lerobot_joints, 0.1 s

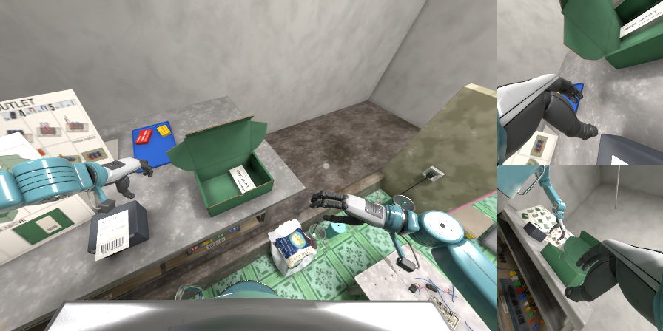R joints -21 43 10 121 117 -52 -78, 332 -204 952, 29 61 -74, 32 67 67, 50, tips 15 14 124, 21 79 126, 4 80 125. L joints 97 86 -113 133 37 -48 49, 417 337 960, 11 13 -98, -95 29 -7, 64, tips 15 -7 125, 21 -86 125, 4 -86 125. Torso joints 341. Base. Head 0 50. Camera 133 0 1392, 64 0 -77, 0 -100 0
{"right_j1.pos": -21.5, "right_j2.pos": 43.0, "right_j3.pos": 9.9, "right_j4.pos": 121.5, "right_j5.pos": 117.1, "right_j6.pos": -51.8, "right_j7.pos": -78.2, "right_grip.pos": 52, "right_thumb_x.pos": 15.1, "right_thumb_y.pos": 14.3, "right_thumb_z.pos": 124.3, "right_index_x.pos": 20.8, "right_index_y.pos": 79.0, "right_index_z.pos": 125.5, "right_middle_x.pos": 3.9, "right_middle_y.pos": 79.7, "right_middle_z.pos": 124.9, "left_j1.pos": 96.7, "left_j2.pos": 85.6, "left_j3.pos": -112.5, "left_j4.pos": 132.8, "left_j5.pos": 37.0, "left_j6.pos": -48.1, "left_j7.pos": 48.9, "left_grip.pos": 67, "left_thumb_x.pos": 15.1, "left_thumb_y.pos": -7.1, "left_thumb_z.pos": 124.6, "left_index_x.pos": 21.2, "left_index_y.pos": -86.0, "left_index_z.pos": 125.3, "left_middle_x.pos": 3.8, "left_middle_y.pos": -86.0, "left_middle_z.pos": 125.5, "t1.pos": 340.8, "forward.pos": 0.0, "left.pos": 0.0, "turn_left.pos": 0.0, "pan.pos": 0.0, "tilt.pos": 50.4}

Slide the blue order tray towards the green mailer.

{"right_j1.pos": -21.4, "right_j2.pos": 43.0, "right_j3.pos": 9.8, "right_j4.pos": 121.4, "right_j5.pos": 117.1, "right_j6.pos": -51.9, "right_j7.pos": -78.2, "right_grip.pos": 52, "right_thumb_x.pos": 15.1, "right_thumb_y.pos": 13.8, "right_thumb_z.pos": 124.3, "right_index_x.pos": 20.8, "right_index_y.pos": 79.1, "right_index_z.pos": 125.5, "right_middle_x.pos": 3.9, "right_middle_y.pos": 79.6, "right_middle_z.pos": 124.9, "left_j1.pos": 98.6, "left_j2.pos": 76.6, "left_j3.pos": -113.1, "left_j4.pos": 121.7, "left_j5.pos": 37.3, "left_j6.pos": -53.6, "left_j7.pos": 63.3, "left_grip.pos": 67, "left_thumb_x.pos": 15.2, "left_thumb_y.pos": -6.5, "left_thumb_z.pos": 124.5, "left_index_x.pos": 21.2, "left_index_y.pos": -86.2, "left_index_z.pos": 125.3, "left_middle_x.pos": 3.8, "left_middle_y.pos": -85.3, "left_middle_z.pos": 125.6, "t1.pos": 341.1, "forward.pos": 0.0, "left.pos": -0.2, "turn_left.pos": 0.0, "pan.pos": 0.0, "tilt.pos": 50.4}
